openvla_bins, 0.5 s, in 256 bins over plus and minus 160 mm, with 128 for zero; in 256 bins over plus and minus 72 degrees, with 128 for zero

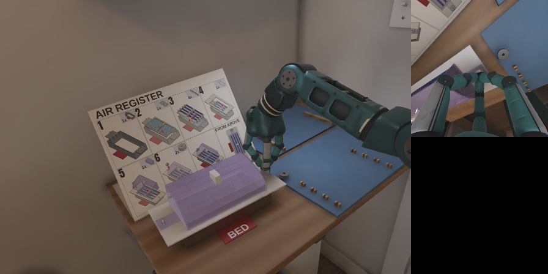R 153 69 741, 8 88 47, 83 20 -52, 2, tips 0 -13 150, 8 4 150, -5 3 150. Base. Camera 525, -12 -86 -49

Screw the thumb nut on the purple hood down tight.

127 123 125 122 66 94 39 128 147 117 108 116 109 149 116 108 128 128 128
